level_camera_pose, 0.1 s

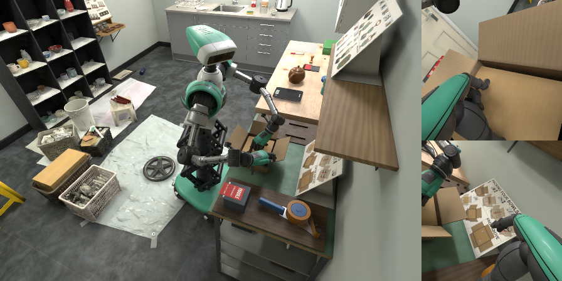R 210 841 739, 32 94 14, 84 -35 42, 96, tips 15 -12 123, 24 105 125, 6 106 125, -10 40 66, -21 39 60. L 244 1014 1026, -1 100 1, 88 1 48, 72, tips 16 13 123, 16 -105 124, 6 -44 72, -10 -41 64, -22 -40 58. Base. Camera 1930, -3 67 74, 100 4 0
R552710435532594514584465542096t500500500i500500500m500500500r500500500l500500500 L561753506499600501588501548072t500500500i500500500m500500500r500500500l500500500 B500500500

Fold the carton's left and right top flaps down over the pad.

Rl500500499 L562753507499600501587501549072t500500501i500497499
